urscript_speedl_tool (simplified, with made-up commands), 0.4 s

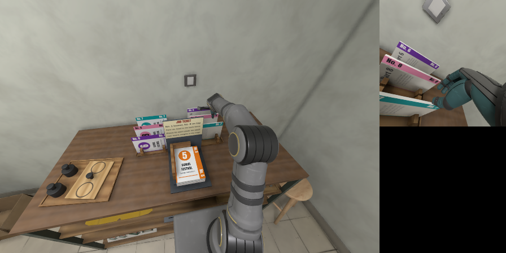R 146 470 626, 5 99 14, 31 -15 94, 19, tips 13 23 105, 18 55 106, 3 55 105. Base. Camera 695, 0 67 74, 100 0 0

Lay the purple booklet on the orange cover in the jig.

speedl(in_tool([0.047, 0.213, 0.069, -0.62, 0.22, -0.63]), a=5)
rq_move(194)
set_thumb([0.000, 0.000, 0.000])
set_index([0.000, 0.000, 0.000])
set_middle([0.000, 0.000, 0.000])
set_base([0.000, 0.000, 0.000])
